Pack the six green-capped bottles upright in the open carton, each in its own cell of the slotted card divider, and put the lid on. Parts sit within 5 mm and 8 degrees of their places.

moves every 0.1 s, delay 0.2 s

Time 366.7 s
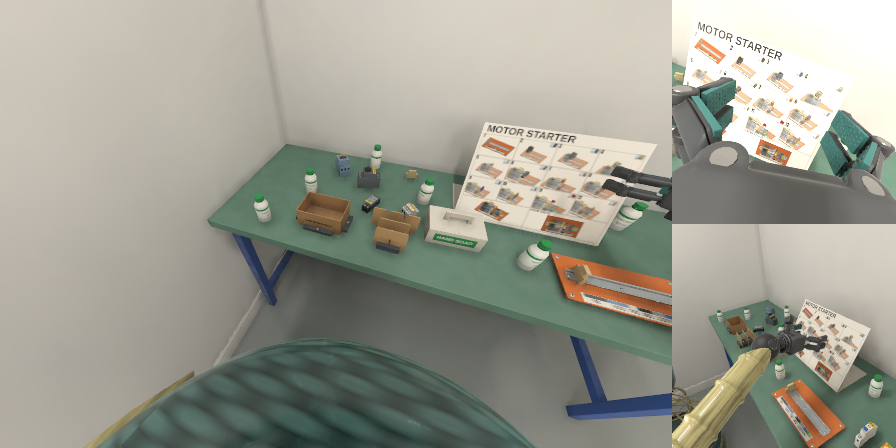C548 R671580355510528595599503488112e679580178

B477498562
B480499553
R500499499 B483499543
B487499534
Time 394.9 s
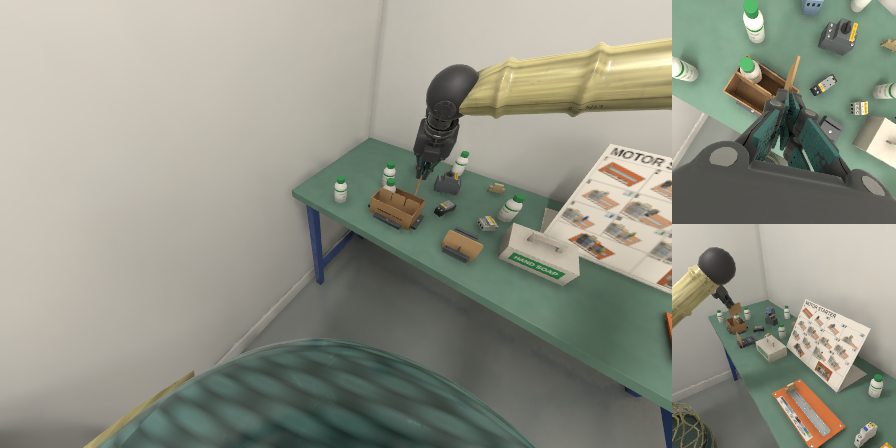C548 R558590384515591537592500462002e641511285

R473510518500515499500
R480517514501510500500
R490522508501504500500
R497518502
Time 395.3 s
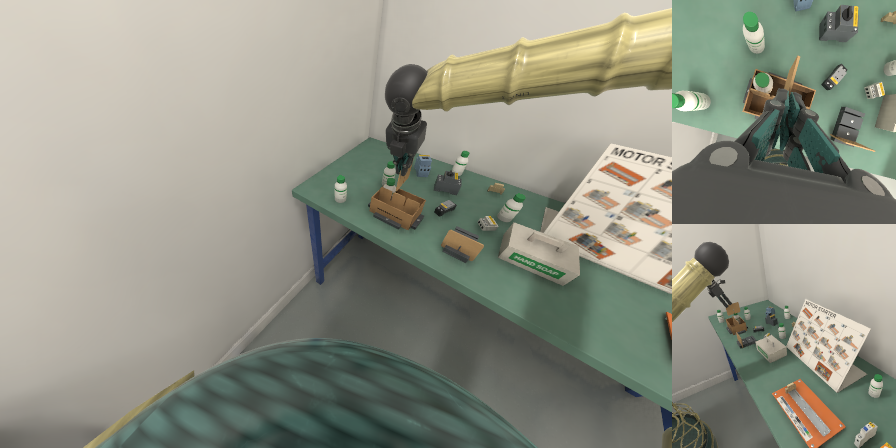C548 R547594391525591532580499440002e625508299

R499512500500500501500
R499505500
R500501500
hold
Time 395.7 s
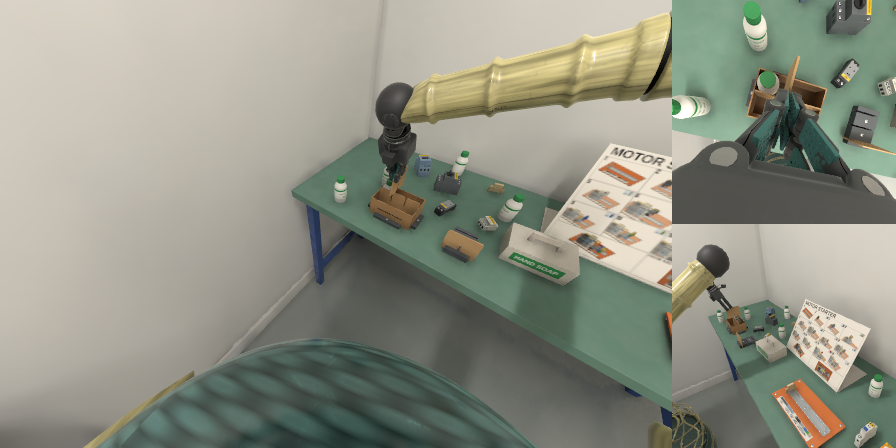C548 R545601393525591532579500439002e621510304

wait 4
R498503499
R497506498
R498508499
R499509499
